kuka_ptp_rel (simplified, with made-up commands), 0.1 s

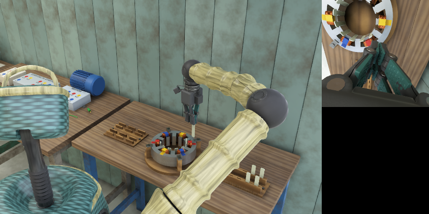R joints 134 40 47 93 -58 -80 -18, 780 -273 190, -1 -1 -100, 82 -57 0, 1. Torso joints 499. Camera -533 -434 1007, 85 19 -50, 21 -98 -1

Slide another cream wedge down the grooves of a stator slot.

PTP_REL {A1 -1.03, A2 -1.43, A3 0.53, A4 -0.83, A5 -0.13, A6 0.13, A7 1.35}
GRIP(0.0)
SET_torso({t1 1.6})
